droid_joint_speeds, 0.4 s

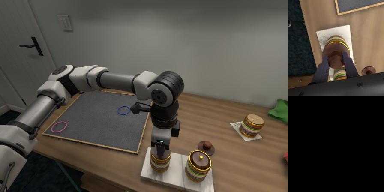R joints -16 96 76 117 79 100 160, 551 -287 134, 1 0 -100, 99 13 1, 31. Torso joints 583. Base. Camera 285 -335 538, 75 29 -60, 34 -94 -2

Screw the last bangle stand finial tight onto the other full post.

[0.00, 0.00, 0.00, 0.00, 0.00, 0.00, 0.00, 0.55, 0.000, 0.000, 0.000, 0.000]
